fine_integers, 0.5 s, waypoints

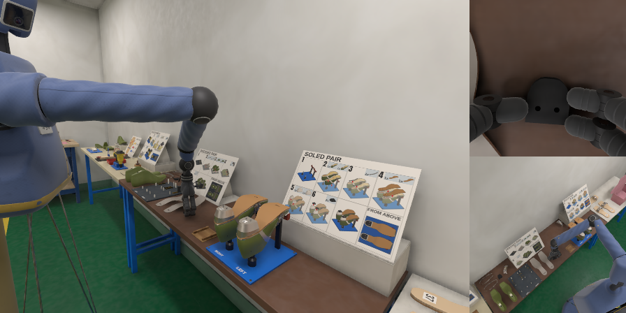R 660 133 7, 1 0 -100, 3 -100 0, 37, tips 0 -31 160, 15 28 161, -15 29 161. Base. Camera 464 -1005 537, 36 91 -19, 93 -37 3
66024,13287,669,31385,485,92,3704,0,-3113,15970,1517,2795,16057,-1517,2889,16057,0,0,0

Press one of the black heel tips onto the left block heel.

66042,13247,1607,31385,486,92,2204,0,-2447,15583,1517,2247,15812,-1517,2302,15855,6,1,0
